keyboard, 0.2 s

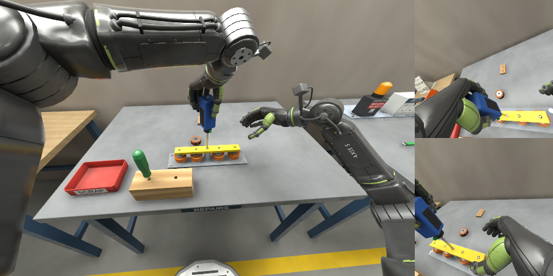R 147 305 408, -74 67 -8, -11 -1 99, 72, tips 15 3 124, 21 91 125, 4 90 125, -12 91 121, -27 90 109. L 7 220 392, 0 100 2, 51 2 -86, 36, tips 12 -21 124, 22 -72 125, 5 -73 125, -13 -71 122, -27 -69 109. Base. Head -4 41. Camera 461, 0 65 76, 100 0 0

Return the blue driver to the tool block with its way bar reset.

L> r2 q3 x15 thumb -1 0 0
